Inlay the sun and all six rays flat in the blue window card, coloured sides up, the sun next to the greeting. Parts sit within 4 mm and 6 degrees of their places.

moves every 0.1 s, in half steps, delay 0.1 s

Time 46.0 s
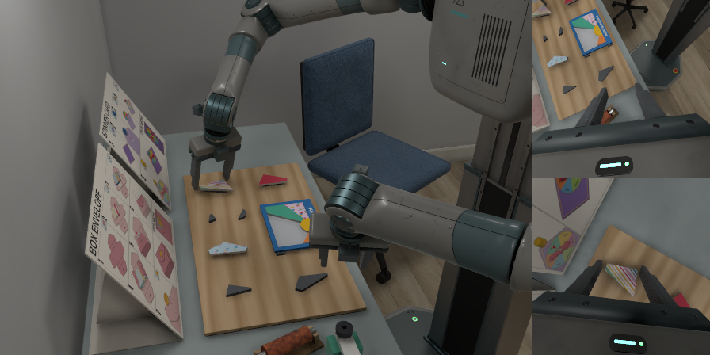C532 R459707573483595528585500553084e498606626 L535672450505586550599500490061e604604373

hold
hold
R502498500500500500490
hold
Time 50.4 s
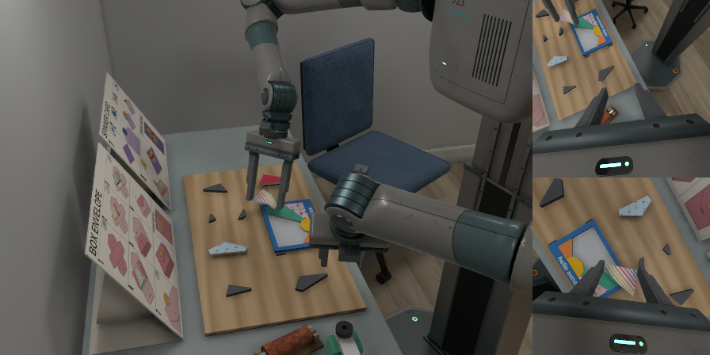C532 R498699535487595471409501542074e498597631 L535672450505586550599500490061e604604373

R539506469498448500500e477492467
R539506471500448500500
R539508471500448500500
R538510473500450500500
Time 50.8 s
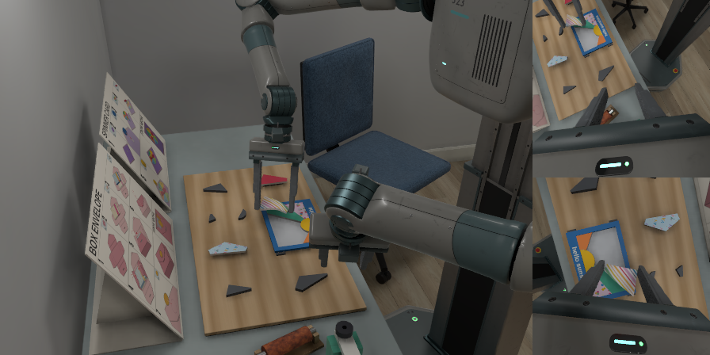C532 R504700530496595468401501514074e495596626 L535672450505586550599500490061e604605373

R538514475500452500500
R535516478500456498500
R527518482500466500500
R518518488500476500500
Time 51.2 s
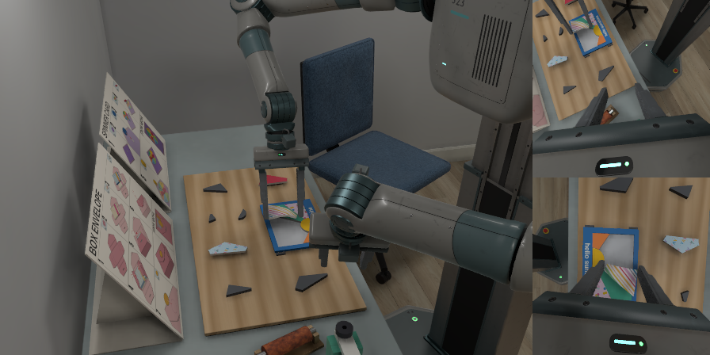C532 R510703526505595469401501488074e492597620 L535672450505586550599500490061e604605373

R512512493
hold
R504502499
hold
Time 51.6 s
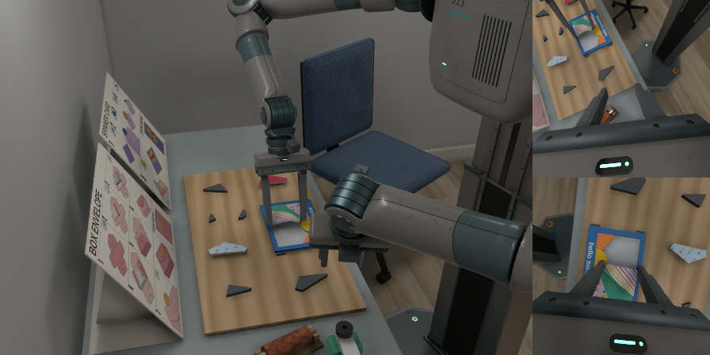C532 R511705525507595469402501480074e490598617 L535672450505586550599500490061e604605373

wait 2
R502502500
R502504500
R502506500e496498493
R502506500
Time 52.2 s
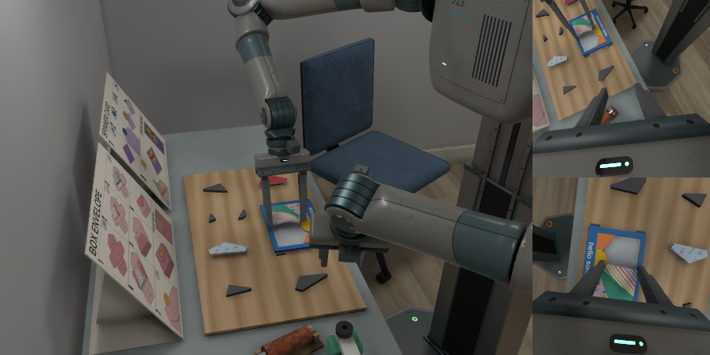C532 R511705525507595469402501480074e490598617 L535672450505586550599500490061e604605373

R502506500
hold
hold
R504500499499500498504
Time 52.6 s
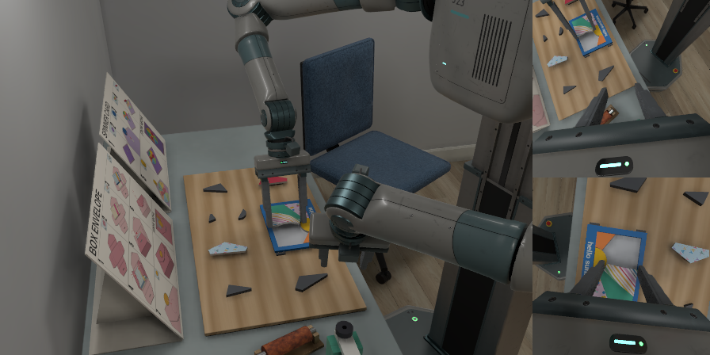C532 R511707525507595469402501480074e490598616 L535672450505586550599500490061e604604373

hold
R502498500
hold
hold
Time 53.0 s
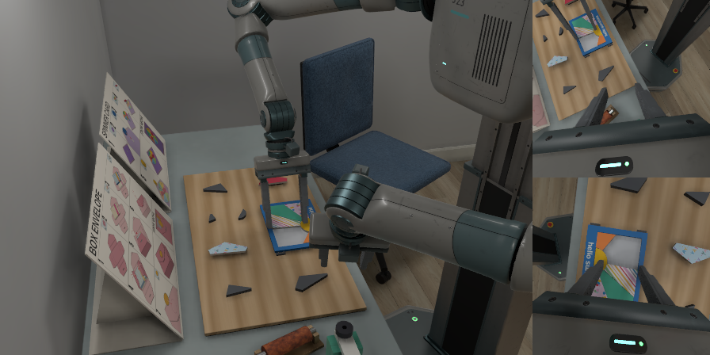C532 R512707525508595469402502480078e490598616 L535672450505586550599500490061e604604373

hold
R501488502
R502476509500502502500
R498458532498508501500
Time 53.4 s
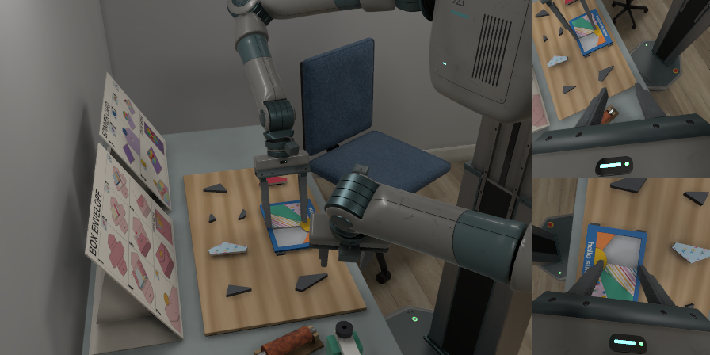C532 R511706525508595469402502480078e490598616 L535672450505586550599500490061e604604373

R495450561496516501503
R489452592494524500500
R485462616492528500500e576450629
R483476630492532500500
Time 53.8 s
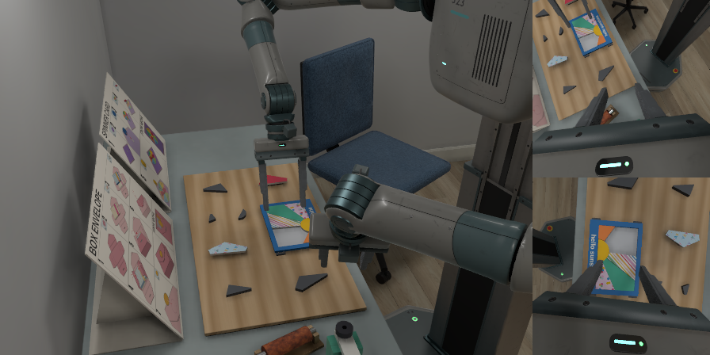C532 R510699535505594466401501489081e495593628 L535672450505586550599500490061e604604373

R482486636491534502500
R483500638491534502500
R484510636491534504500
R484520626491530502500
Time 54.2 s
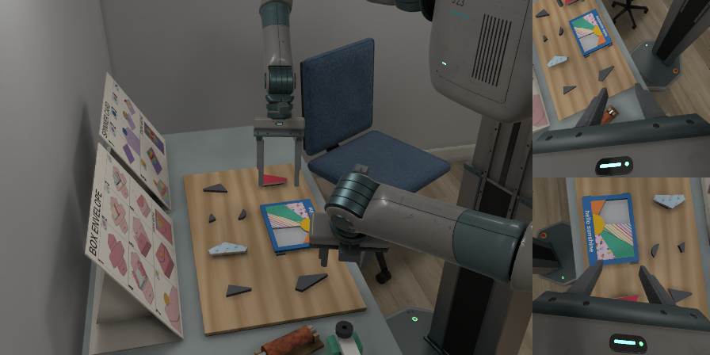C532 R506697556498592461400501507081e511586649 L535672451505586550599500490061e604605373

R486528610493526502500
R490530580495520503500
R495530550
R498520524500506502500
